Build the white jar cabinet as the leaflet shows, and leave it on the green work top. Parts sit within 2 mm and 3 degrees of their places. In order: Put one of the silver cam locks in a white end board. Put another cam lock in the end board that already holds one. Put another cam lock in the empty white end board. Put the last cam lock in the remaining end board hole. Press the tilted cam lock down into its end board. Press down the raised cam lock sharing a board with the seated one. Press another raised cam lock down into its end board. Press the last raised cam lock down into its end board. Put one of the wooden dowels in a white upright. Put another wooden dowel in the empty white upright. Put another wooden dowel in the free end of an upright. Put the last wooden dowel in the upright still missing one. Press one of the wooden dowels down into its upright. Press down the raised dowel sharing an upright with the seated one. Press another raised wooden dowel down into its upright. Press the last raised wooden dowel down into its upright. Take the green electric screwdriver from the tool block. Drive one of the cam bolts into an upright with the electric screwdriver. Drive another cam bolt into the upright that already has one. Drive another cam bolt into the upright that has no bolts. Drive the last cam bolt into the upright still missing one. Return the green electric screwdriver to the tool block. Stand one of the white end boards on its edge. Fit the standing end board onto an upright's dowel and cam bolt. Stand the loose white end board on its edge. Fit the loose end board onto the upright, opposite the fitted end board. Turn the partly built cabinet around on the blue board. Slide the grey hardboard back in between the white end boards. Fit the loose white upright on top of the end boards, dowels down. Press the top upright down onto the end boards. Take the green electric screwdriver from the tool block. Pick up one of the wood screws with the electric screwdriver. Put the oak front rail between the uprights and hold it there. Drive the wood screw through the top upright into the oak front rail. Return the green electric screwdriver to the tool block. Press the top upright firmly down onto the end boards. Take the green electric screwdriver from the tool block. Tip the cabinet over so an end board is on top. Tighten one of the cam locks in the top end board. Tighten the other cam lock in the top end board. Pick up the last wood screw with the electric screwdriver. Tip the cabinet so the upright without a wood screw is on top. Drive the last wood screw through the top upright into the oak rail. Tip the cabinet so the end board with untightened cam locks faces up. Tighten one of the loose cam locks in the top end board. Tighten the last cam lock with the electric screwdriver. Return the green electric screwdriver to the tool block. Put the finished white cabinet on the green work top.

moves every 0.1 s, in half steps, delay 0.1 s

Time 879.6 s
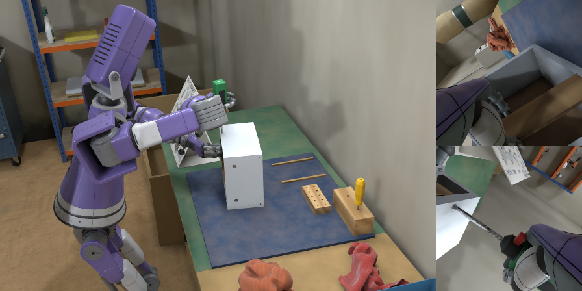C529 R503696685596507527472506596000t516546620i520559621m505548623r488560622e486658584 L490745682599508511489499599034t514479624i518430625m504429625r488429621e383711739

L503500500498490499500
L503498500497490500500
L502498501499490502500
L502500501500490500500
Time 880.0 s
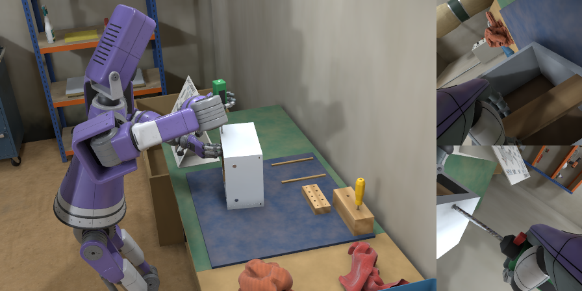C529 R503696685596507527472506596000t516546620i520559621m505548623r488560622e486658584 L490745681598508516484500599034t514479624i518430625m504430625r488429621e379717736

L502500501498490499500
L502500501498490499500
Lt506446471m500513496r499505499
Le497506495
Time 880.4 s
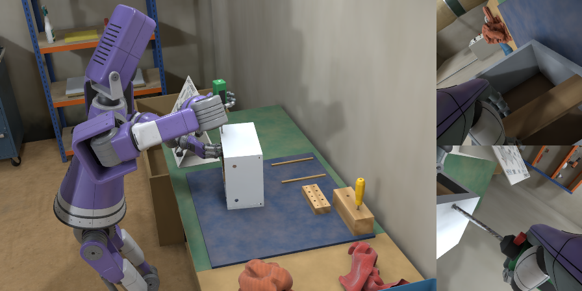C529 R503696685596507527472506596000t516546620i520559621m505548623r488560622e486658584 L490745681598508520479499598034t514479624i518430625m504429625r488429621e378718734

hold
L502498501
hold
hold
